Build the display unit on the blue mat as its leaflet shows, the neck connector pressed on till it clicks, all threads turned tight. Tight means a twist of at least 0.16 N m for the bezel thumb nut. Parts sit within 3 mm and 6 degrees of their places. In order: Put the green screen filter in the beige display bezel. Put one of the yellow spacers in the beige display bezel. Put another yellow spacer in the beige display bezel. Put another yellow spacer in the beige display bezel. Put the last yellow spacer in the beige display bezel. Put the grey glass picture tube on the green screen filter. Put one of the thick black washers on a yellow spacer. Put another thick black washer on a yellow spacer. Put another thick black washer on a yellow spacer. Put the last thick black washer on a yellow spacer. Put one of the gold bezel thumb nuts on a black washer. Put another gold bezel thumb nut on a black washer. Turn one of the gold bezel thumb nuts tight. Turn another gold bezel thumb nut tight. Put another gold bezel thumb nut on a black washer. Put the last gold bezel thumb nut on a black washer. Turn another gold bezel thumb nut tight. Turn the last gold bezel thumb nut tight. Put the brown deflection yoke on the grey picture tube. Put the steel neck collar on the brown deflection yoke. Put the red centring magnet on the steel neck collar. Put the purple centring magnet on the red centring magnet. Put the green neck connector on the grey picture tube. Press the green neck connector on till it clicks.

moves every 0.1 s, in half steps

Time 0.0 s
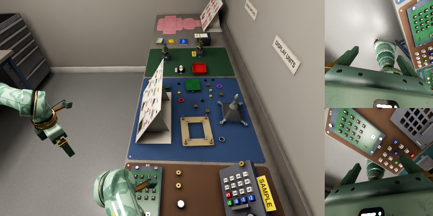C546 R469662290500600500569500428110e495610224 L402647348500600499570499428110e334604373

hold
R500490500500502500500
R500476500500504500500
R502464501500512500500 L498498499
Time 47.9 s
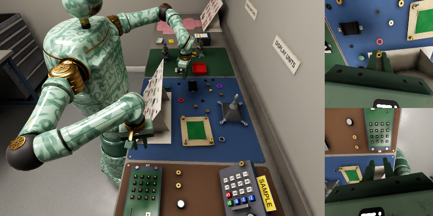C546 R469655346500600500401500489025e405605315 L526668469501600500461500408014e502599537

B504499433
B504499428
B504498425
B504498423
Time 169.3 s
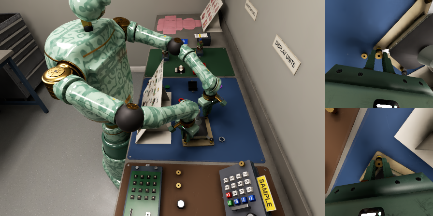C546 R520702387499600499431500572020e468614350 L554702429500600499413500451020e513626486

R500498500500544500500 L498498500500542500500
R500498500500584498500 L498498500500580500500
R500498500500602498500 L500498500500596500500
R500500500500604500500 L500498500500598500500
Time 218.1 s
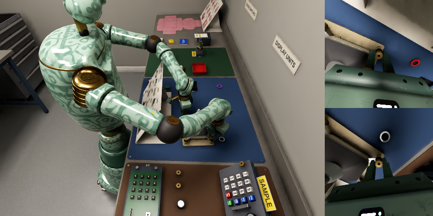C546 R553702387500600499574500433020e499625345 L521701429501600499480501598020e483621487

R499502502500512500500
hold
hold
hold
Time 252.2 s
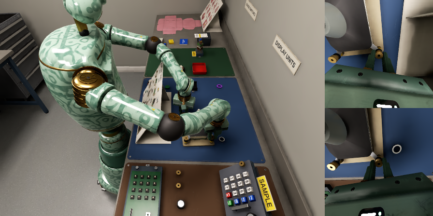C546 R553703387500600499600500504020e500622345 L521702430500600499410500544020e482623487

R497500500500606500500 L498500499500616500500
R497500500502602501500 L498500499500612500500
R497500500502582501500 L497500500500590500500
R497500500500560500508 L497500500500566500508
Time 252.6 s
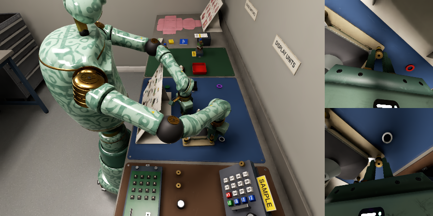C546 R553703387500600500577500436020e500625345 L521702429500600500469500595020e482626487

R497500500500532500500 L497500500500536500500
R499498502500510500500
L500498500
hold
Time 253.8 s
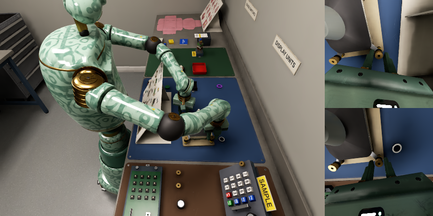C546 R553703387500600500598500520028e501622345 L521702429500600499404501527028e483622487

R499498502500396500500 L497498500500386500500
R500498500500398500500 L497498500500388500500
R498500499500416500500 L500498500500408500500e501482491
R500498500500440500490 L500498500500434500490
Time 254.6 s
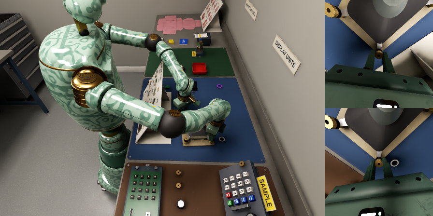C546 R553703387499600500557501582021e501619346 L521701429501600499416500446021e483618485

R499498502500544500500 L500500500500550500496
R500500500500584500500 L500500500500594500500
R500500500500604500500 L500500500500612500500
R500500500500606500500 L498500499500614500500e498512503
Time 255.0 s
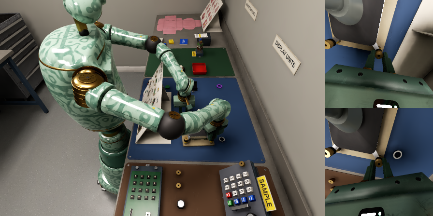C546 R553703387499600500594501534020e501621346 L521702429500600499401500512021e483621486

R500500500500606500500 L498500499500616500500
R500500500500606500500 L497500500500616500500
R497500500500606500500 L497500500500616500500
R497500500500602500500 L497500500500612500500e498512503
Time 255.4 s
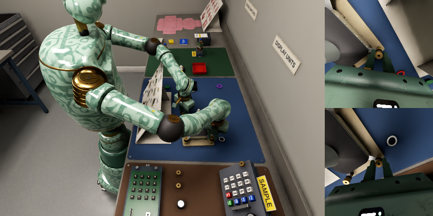C546 R553703387500600500590500456020e500624345 L521702429500600500446500584021e482625487

R497500500500582500500 L497500500500592500500
R497500500500560500508 L497500500500568500510
R497500500500534500500 L499500502500536500507
hold
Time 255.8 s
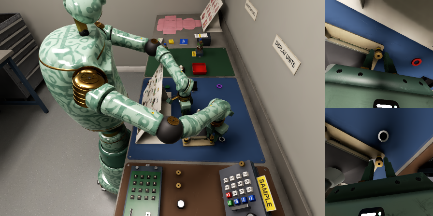C546 R553703387500600500566500425028e499625345 L521702430500600500485500599028e482626488

R500498500
hold
L498498499
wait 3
R500500500500454500500 L500500500500452500500
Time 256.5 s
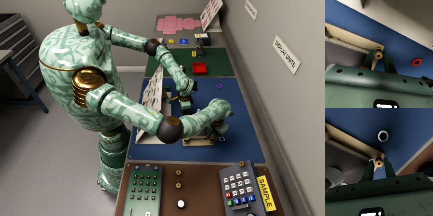C546 R553703387500600500567500426028e499625345 L521702429500600500484500599028e482626488

R500500500500410500500 L500500500500402500500
R497498500500396500500e506480502 L500498500500386500500e504482498
R497498500500394500500 L499498502500384500500
R500498500500394500500 L497498500500384500500
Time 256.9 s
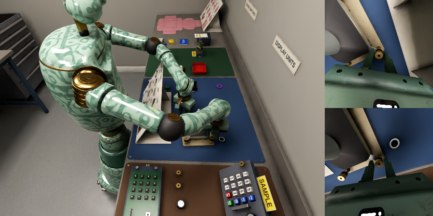C546 R553703387499600500598500480028e501622345 L521702429500600500425501566028e482623487

R500498500500396500500 L498500499500386500500e502482494
R500498500500394500500 L500500500500384500500
R499500502500398500500 L499498502500388500500
R498500499501416498500 L497498500500408500500
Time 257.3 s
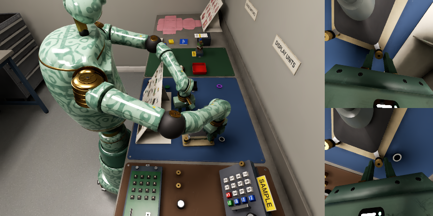C546 R553703387499600500577501564028e501620346 L521702429501600500403500474028e483620486

R498498499501442498490 L498498499500436500490
R500498500500468500500 L498500499500464500500
Le501492496
hold
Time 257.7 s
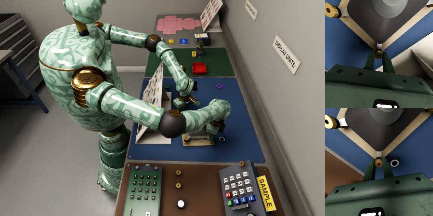C546 R553703387499600500556500583021e501619346 L521702429501600500416500445021e483618485

R499498502500508500497 L499500502500510500496
R499498502500544500500 L499500502500550500500
R500498500500584500500 L499500502500592500500
R500498500500602500500 L499500502500612500500
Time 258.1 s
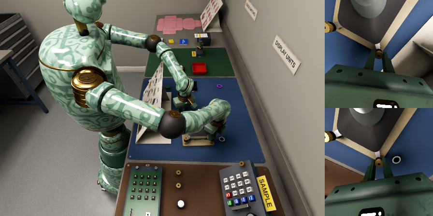C546 R553703387499600500580501560020e501620346 L521702429501600499402501480021e483620486

R500498500500606500500 L499500502500614500500e498514506
R500498500498606499500 L499500502500616500500
R500498500500606500500 L499500502500616500500
R497498500500606500500 L499500502500614500500
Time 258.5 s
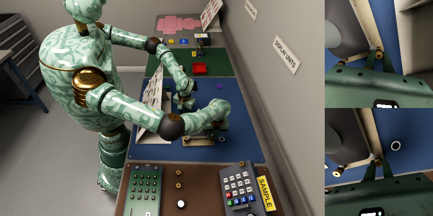C546 R553703387499600500599500484020e500623345 L521702429500600499422501562021e482624487

R497498500500604500500 L499500502500612500500e497510500
R497500500500584500500 L499500502500592500500
R497500500500558500508 L499500502501566498510
R497500500500530500500 L499500502501534498507
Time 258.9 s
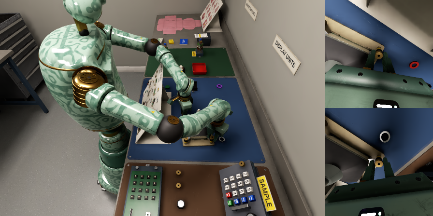C546 R553703387500600499570500429028e500625345 L521702429500600500480500598022e482626488

R499498502500510500500 L499500502500510500500
L498498499
hold
hold
hold
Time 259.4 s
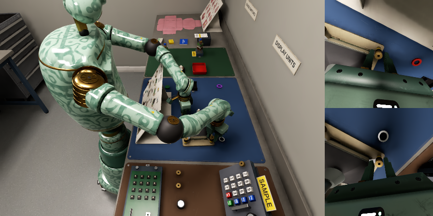C546 R553703387500600499567500426028e500625345 L521702430500600500484500599028e482626488

R500500500500456500500 L500498500500452500500
R500500500500410500500 L500498500500402500500
R500498500500396500500 L500500500500386500500e505484496
R498498499500396500500 L498500499500386500500
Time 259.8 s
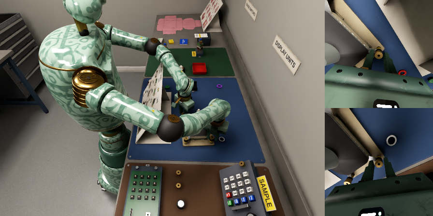C546 R553703387500600499592500461028e500623345 L521702429500600499441501581028e482624487

R498498499500394500500 L497498500500384500500
R500496500500394500500 L497498500500384500500
R499500502500394500500e505484503 L499500502500386500500e503482492
R499500502500398500500 L500500500500388500500
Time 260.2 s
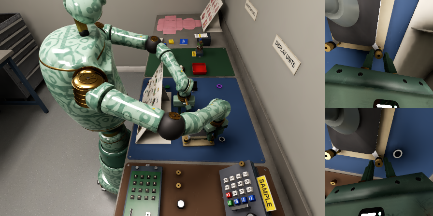C546 R553703387500600500588501548028e501621346 L521702430501600500400501495028e483621486

R500498500500416500500 L498498499500408500500
R498498499500440500490 L498498499500434500490
R498498499500470500500 L500500500500466500500
R500500500500490500500
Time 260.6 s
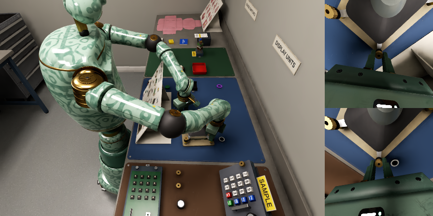C546 R553703387499600499556501583021e501619346 L521702429501600500416500446020e483619485

L499498502500498500500
R500500500500508500500 L499498502500508500497
R500500500501546498497 L500498500500550500500
R500500500501586498500 L500498500500592500500e498510503
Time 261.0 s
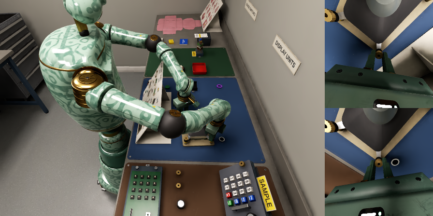C546 R553703387499600500561501579021e501620346 L521702429501600500412500453020e483620486

R499500502500602500500 L500500500500612500500
R499500502500606500500 L500500500500616500500
R499500502500606500500 L500500500500616500500e497514505
R499500502500606500500 L498500499500616500500
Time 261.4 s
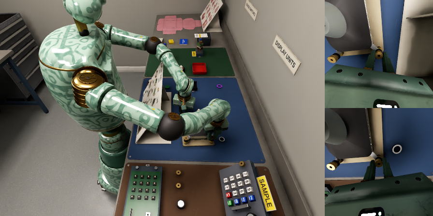C546 R553703387500600499600500504020e500622345 L521702429500600500410500544020e482623487

R499500502500606500500 L498500499500616500500
R499500502500604500500 L498498499500614500500
R499500502502584501500 L497498500500594500500e498508503
R499500502503558500508 L497500500500564500508
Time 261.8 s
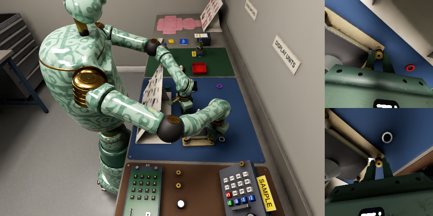C546 R553703387499600499577500436020e500624345 L521702429500600500470500595020e482626487

R499500502500532500500 L497498500499534502500
hold
hold
R498498499 L500500500
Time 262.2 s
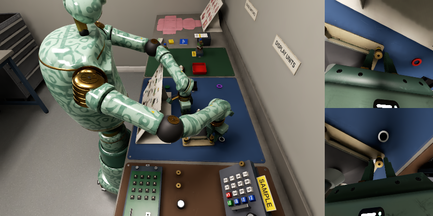C546 R553703387499600499567500426028e500625346 L521702430500600499484501599028e482626488

hold
hold
hold
R500500500500456500500 L500500500500452500500
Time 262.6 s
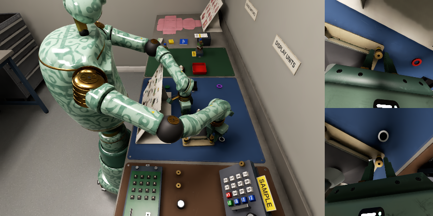C546 R553703387499600499567500426028e500625345 L521702429500600499484500599028e482626488

R500500500500412500500 L500500500501402498500
R500498500501396498500 L498498499501386498500e505480496
R499498502501394498500 L497498500500386500500
R498498499500394500500 L499498502500384500500
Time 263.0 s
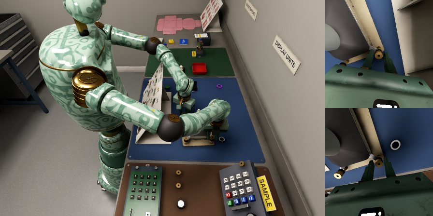C546 R553703387500600500600500500028e500623345 L521702429500600500412501548028e482623487

R500498500500394500500 L500500500500382500500
R499500502500394500500 L498500499500384500500e503480492
R497498500498398499500 L498498499500390500500
R500498500500418500500 L497498500500410500500
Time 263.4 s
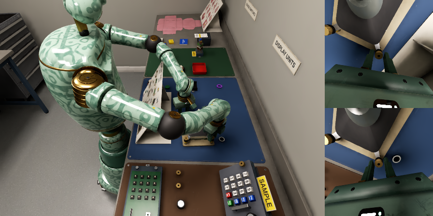C546 R553703387500600500577500564028e501620346 L521702429501600500403500474028e483620486

R498498499500442500490 L499498502500436500490
R500498500500468500500 L500500500500466500500
L500498500500488500500
hold
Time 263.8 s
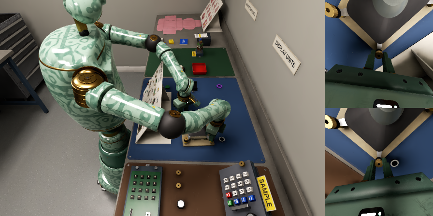C546 R553703387499600500556501583020e501620346 L521702429500600500416500445021e483619485

R499498502500508500497 L500498500500510500500
R500498500500544500500e500496500 L500498500500550500496
R500498500500584500500 L500498500500592500500
R500498500500602500500 L500500500500612500500e498512503
